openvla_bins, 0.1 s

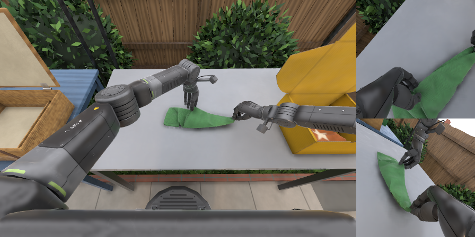R 286 -2 697, -13 42 90, -60 -75 26, 0, tips 13 45 124, 21 53 126, 3 52 126, -13 47 122, -28 49 109. L 75 -54 728, -5 90 44, -30 41 -86, 10, tips 15 -36 123, 20 -61 125, 4 -62 124, -12 -58 122, -28 -60 109. Base. Head 0 54. Camera 631, 0 -57 -82

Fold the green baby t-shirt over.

128 128 128 128 128 128 0 128 128 128 128 128 128 128 128 128 128 128 128 128 128 128 128 128 128 128 128 128 38 128 131 128 128 126 129 128 126 129 128 125 128 128 125 128 128 128 128 128 128
